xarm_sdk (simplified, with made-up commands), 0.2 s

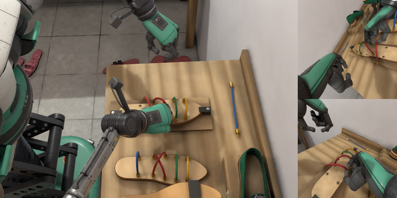R 499 -19 928, -9 38 -92, 96 27 2, 0, tips 18 37 107, 20 52 109, 6 45 63, -10 43 56, -22 42 51. L 525 153 991, 1 0 -100, -83 55 -1, 7, tips 17 -31 106, 18 -63 108, 7 -43 74, -10 -40 66, -22 -39 60. Base. Camera 511 -521 1813, -3 54 -84, 100 0 -3
right.set_servo_cartesian([499.1, -18.5, 928.5, 178.7, -23.2, 106.5])
right.set_gripper_position(0)
right.move_thumb(17.7, 37.0, 106.9)
right.move_index(19.6, 52.3, 108.6)
right.move_middle(6.3, 44.7, 62.9)
right.move_ring(-10.1, 42.8, 55.7)
right.move_little(-21.7, 41.6, 50.8)
left.set_servo_cartesian([524.7, 152.5, 991.3, -179.6, 0.0, -123.6])
left.set_gripper_position(65)
left.move_thumb(17.1, -30.9, 106.3)
left.move_index(17.7, -63.2, 108.1)
left.move_middle(6.5, -43.1, 73.9)
left.move_ring(-9.8, -40.0, 66.0)
left.move_little(-21.7, -39.0, 59.7)
base.move(0.0, 0.0, 0.0)

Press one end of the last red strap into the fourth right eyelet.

right.set_servo_cartesian([501.4, -20.0, 926.6, 178.8, -23.2, 106.4])
right.move_thumb(18.2, 45.7, 102.7)
right.move_index(20.8, 43.4, 103.2)
right.move_middle(6.4, 44.5, 62.7)
right.move_ring(-10.2, 43.1, 55.3)
right.move_little(-21.2, 41.2, 51.4)
left.set_servo_cartesian([524.7, 152.8, 991.0, -179.6, -0.1, -123.6])
left.set_gripper_position(64)
left.move_thumb(17.1, -31.0, 106.3)
left.move_index(17.6, -63.1, 108.0)
left.move_middle(5.7, -43.1, 73.7)
left.move_ring(-9.8, -40.0, 65.6)
left.move_little(-21.5, -38.9, 59.7)
base.move(0.0, 0.1, 0.0)
